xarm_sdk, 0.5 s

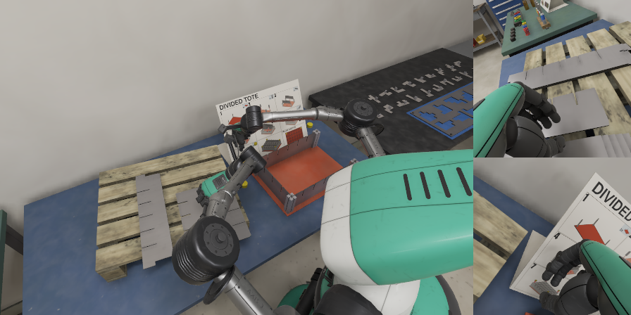R 619 -250 164, -5 2 -100, 85 -52 -5, 14, tips 15 33 124, 24 61 125, 6 61 125, -10 40 66, -22 39 59. L 559 -4 163, 33 -5 -94, -34 -94 -7, 18, tips 15 -31 124, 21 -63 125, 4 -63 125, -13 -64 122, -27 -65 109. Base. Camera 174 328 858, 43 -54 -72, -79 -62 -1
right.set_servo_cartesian([619.0, -250.2, 164.0, -176.9, 0.5, 58.4])
right.set_gripper_position(120)
right.move_thumb(15.0, 32.7, 124.4)
right.move_index(23.9, 61.3, 125.4)
right.move_middle(6.4, 61.3, 125.2)
right.move_ring(-9.7, 39.9, 66.4)
right.move_little(-21.6, 39.4, 59.3)
left.set_servo_cartesian([558.8, -3.7, 163.1, -175.6, -18.8, -21.3])
left.set_gripper_position(158)
left.move_thumb(14.6, -30.6, 124.3)
left.move_index(21.3, -63.4, 125.5)
left.move_middle(3.8, -63.4, 125.1)
left.move_ring(-12.9, -63.9, 121.5)
left.move_little(-27.3, -65.4, 109.4)
base.move(0.0, 0.0, 0.0)

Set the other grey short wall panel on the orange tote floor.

right.set_servo_cartesian([619.3, -250.1, 163.8, -176.9, 0.5, 58.4])
right.move_thumb(14.9, 32.7, 124.4)
right.move_middle(6.4, 60.5, 125.1)
right.move_ring(-9.7, 39.9, 66.6)
right.move_little(-21.4, 38.9, 59.3)
left.set_servo_cartesian([546.4, 43.3, 164.4, -193.5, -15.6, -19.9])
left.set_gripper_position(237)
left.move_thumb(14.6, -25.6, 124.3)
left.move_index(21.3, -67.4, 125.5)
left.move_middle(3.8, -67.4, 125.1)
left.move_ring(-12.9, -67.9, 121.5)
left.move_little(-27.3, -70.4, 109.4)
base.move(-0.1, -0.2, 0.0)
